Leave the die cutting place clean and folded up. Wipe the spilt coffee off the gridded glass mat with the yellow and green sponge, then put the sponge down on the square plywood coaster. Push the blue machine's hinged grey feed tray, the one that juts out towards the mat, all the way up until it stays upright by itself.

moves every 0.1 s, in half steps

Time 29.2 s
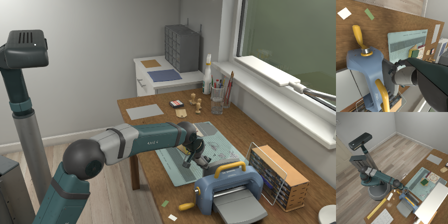C528 R540671462579560491468554578000t533578595i526615619m505540564e445603389

R508504472
R508504472498502500500i503494503
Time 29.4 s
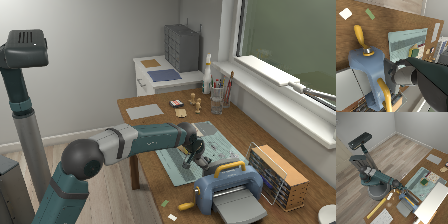C528 R540671460579560490469554579000t533578595i524619617m505540564e445603388

R508506472498502500500i506492504
R510506476i508490505
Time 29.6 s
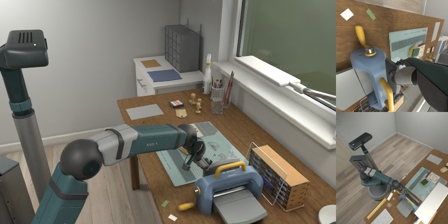C528 R540671459579560489471553580000t533578595i523623615m505540564e444602387

Ri508483508
Ri508478509
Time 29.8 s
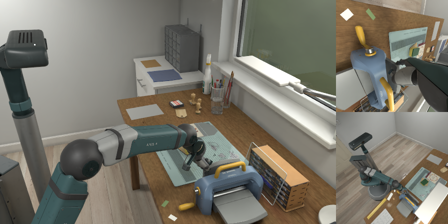C528 R540671459579560489471553580000t533578595i524624615m505540564e444602387

Ri505476510
R508506484i506475510
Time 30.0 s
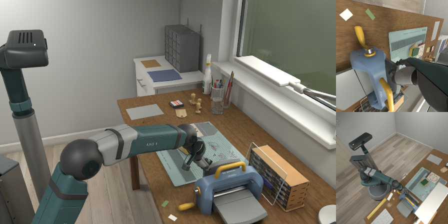C528 R540671459579560489471553580000t533578595i524621616m505540564e444602387

R500500498494494500500i506476509
R490492520494490500500i507475509
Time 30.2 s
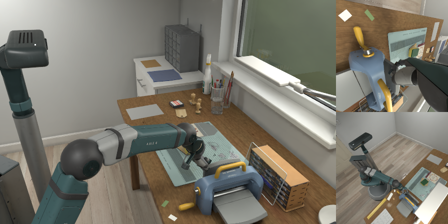C528 R539670461579561490470553579000t533578595i526615619m505540564e444602388

R472476542496486500500i507479507
R452456558496482498500i506479505
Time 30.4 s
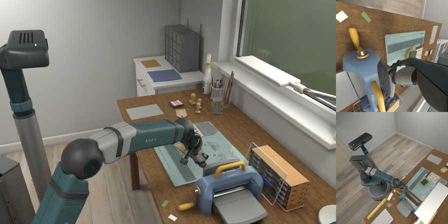C528 R536667466579561493466553577000t533578595i532600624m505540564e444603389

R436446562498480498500i503486503
R430444556498482500500i498507498
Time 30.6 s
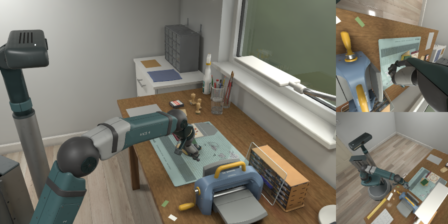C528 R529661473580560498461554574000t533578595i534592626m505540564e441602390

R438452542500486500500i497512498
R456466530500490500500i496512497
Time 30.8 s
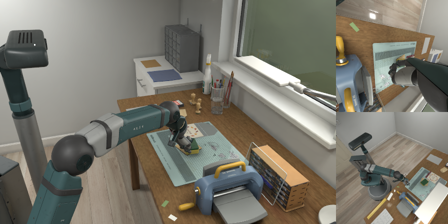C528 R523656477580560502457554572000t533578595i531603624m505541564e438601390

R476482516i498509497
R490492506
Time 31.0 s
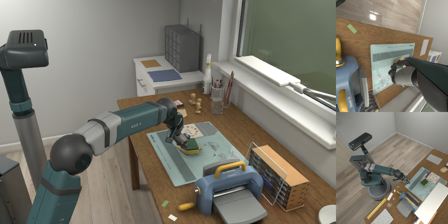C528 R521655479580560503456554572000t533578595i529608622m505541564e437601391

R500498500i499504499
hold
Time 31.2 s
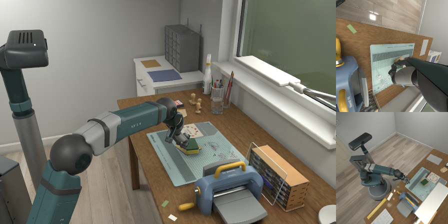C528 R521655479580560503456554572000t533578595i529610621m505541564e437601391

hold
R498500498t500496505i499499500m500499502
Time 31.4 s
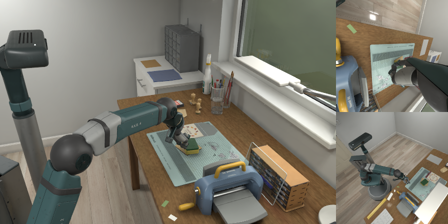C528 R521655479580560503456554572000t533578595i529610621m505540564e437601391

Rt498477521i497498502m500499520
R500500500t492449530i495497502m500519548
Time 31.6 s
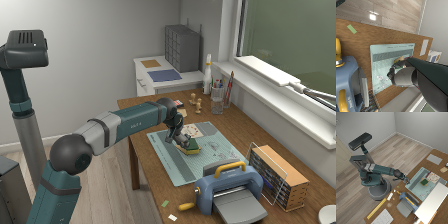C528 R521655479580560503456554572000t532566608i527610622m505538577e437601391

Rt488427524i494496502m499549556
Rt486433509m499560539
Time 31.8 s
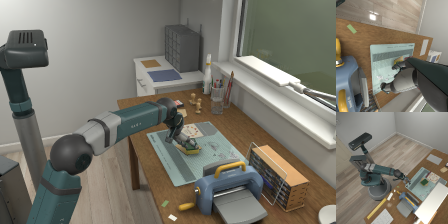C528 R521655479580560503456554572053t524519627i523607624m505569620e437601391

Rt488456499m499543514
Rt493479496m500525501
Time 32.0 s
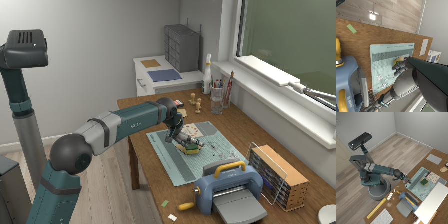C528 R521655479580560503456554572094t517493625i522606624m504597626e437601391

Rm500512499
hold
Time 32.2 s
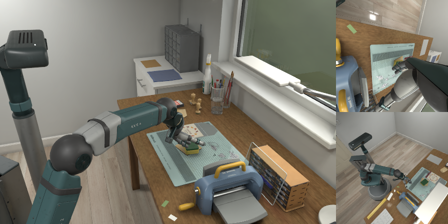C528 R521655479580560503456554572096t515488623i522606624m504605626e437601391

hold
hold
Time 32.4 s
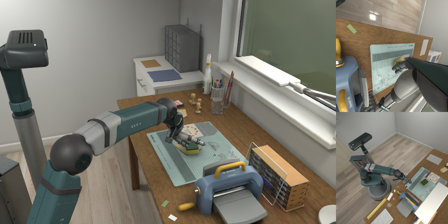C528 R521655479580560503456554572096t515488623i522606624m504606625e437601391

hold
hold
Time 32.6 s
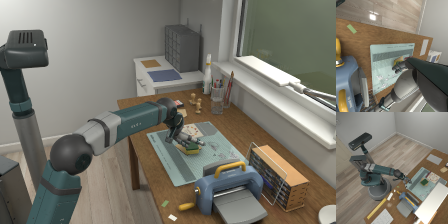C528 R521655479580560503456554572096t515488623i522606624m504606625e437601391

hold
hold
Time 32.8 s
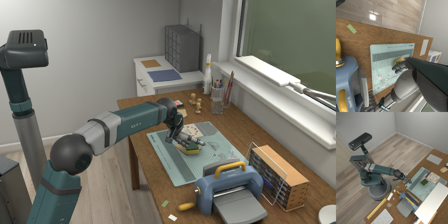C528 R521655479580560503456554572096t515488623i522606624m504606625e437601391

hold
hold
